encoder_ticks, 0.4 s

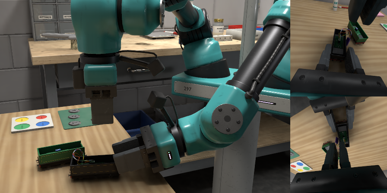R joints -20 73 40 -19 75 -105, 819 -6 118, 1 0 -100, 75 66 1, 8. L joints 1 65 74 104 38 32, 809 27 37, 65 -71 -26, -74 -68 0, 34. Camera 1228 369 329, -79 -54 -30, -56 83 0
1818,2873,2498,1828,2907,849,8,2061,2784,2886,3236,2477,2415,34

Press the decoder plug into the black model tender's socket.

1811,2800,2627,1824,2857,875,9,2056,2801,2825,3187,2465,2482,28
